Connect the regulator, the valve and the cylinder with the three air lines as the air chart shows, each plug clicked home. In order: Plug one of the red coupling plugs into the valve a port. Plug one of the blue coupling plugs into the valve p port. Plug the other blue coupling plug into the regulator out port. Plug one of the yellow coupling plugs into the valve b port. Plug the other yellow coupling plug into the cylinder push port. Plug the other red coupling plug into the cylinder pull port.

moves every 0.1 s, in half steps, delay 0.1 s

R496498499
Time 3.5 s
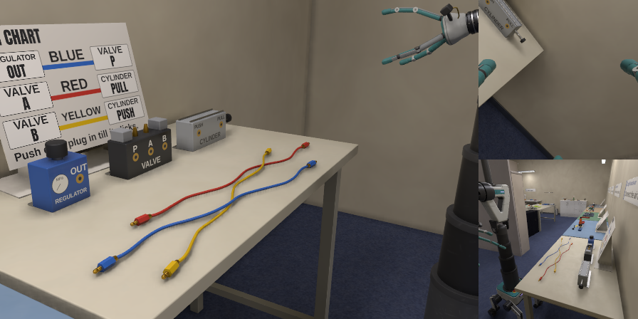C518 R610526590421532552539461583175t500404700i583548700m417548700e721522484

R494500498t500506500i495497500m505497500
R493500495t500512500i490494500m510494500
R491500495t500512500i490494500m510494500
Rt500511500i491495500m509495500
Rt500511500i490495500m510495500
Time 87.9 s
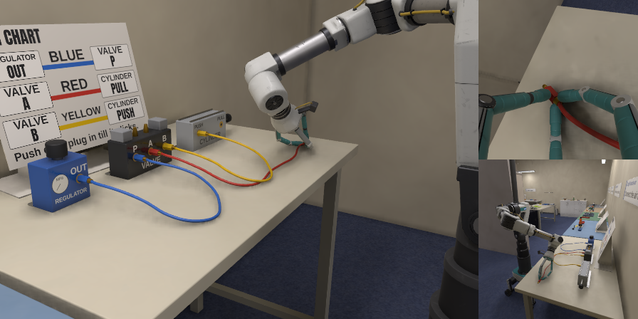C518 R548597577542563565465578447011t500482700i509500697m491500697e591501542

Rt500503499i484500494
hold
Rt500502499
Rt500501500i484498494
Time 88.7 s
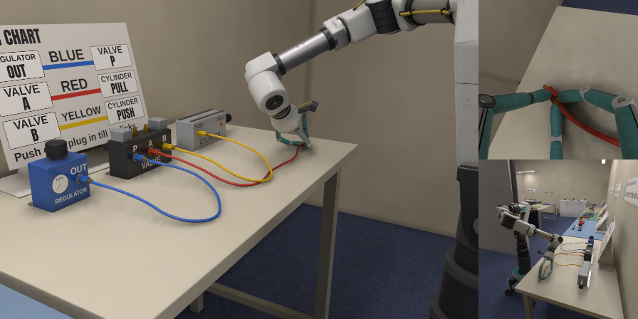C518 R548596576542563565465578447011t500483700i509502697m492502697e591501542

R485446499500486500500
R484458498502474501500
R483470500502462501500
R484480498504458501500
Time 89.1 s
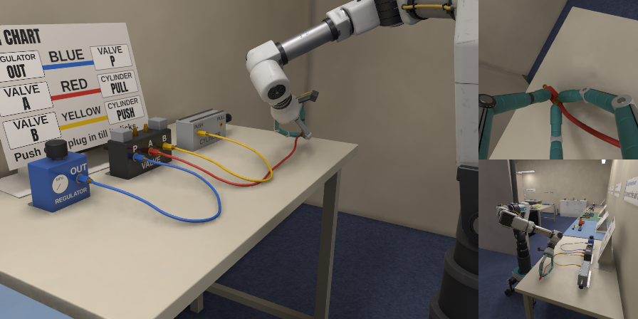C518 R546589577536563569470578445011t500483700i509502697m492502697e593496543

R483484500503454499500e533470508
R481488499503452499500
R476488501502452501500
R476488501504452501500
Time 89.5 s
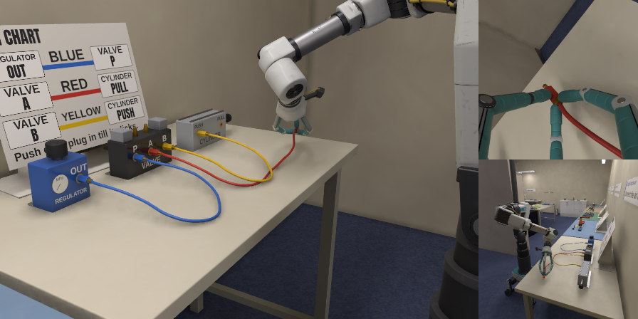C518 R541587578517562577486579440011t500483700i509502697m492502697e598491544

R475488503504452501500
R473490503504452501500
R473492504502452501500
R471492504502452501500e550486504
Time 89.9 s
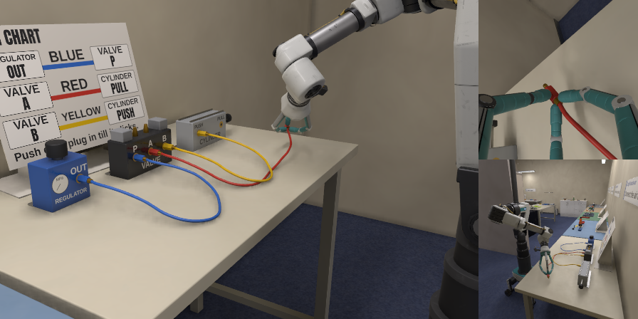C518 R535586579495560579502580440011t500483700i509502697m492502697e606488546

R471492504502452501500
R472492506502452501500e566496506
R470496506502452501500e578514509
R471498508502452501500e585528507
